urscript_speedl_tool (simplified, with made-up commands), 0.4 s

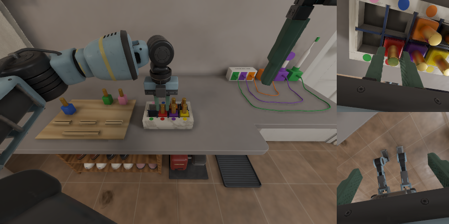R 195 78 142, 0 100 0, 93 0 -36, 110. L -23 318 383, 1 100 1, 100 -1 -1, 27. Base. Camera 406, 0 67 74, 100 0 0

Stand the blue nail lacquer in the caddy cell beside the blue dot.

right: speedl(in_tool([0.000, 0.000, 0.000, 0.00, 0.00, 0.00]), a=5)
right: rq_move(0)
left: speedl(in_tool([0.000, -0.010, -0.082, 0.00, 0.00, 0.00]), a=5)
left: rq_move(194)
set_base([0.000, 0.000, 0.000])
